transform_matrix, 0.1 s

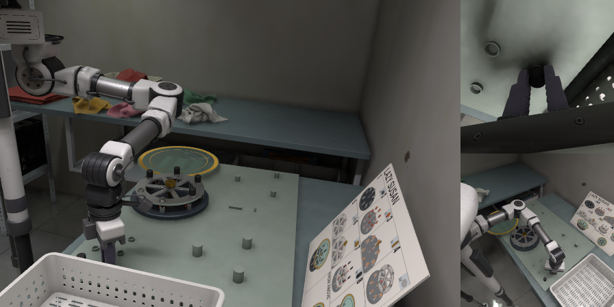R 251 -477 35, 0 0 -100, -5 -100 0, 19. Base. Camera 39 -1178 579, 56 74 -36, 81 -58 7
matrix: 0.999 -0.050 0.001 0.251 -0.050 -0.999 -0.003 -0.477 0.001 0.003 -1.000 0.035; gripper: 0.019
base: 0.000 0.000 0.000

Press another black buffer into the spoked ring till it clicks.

matrix: 0.999 -0.041 0.001 0.252 -0.041 -0.999 -0.003 -0.476 0.001 0.003 -1.000 0.061; gripper: 0.000
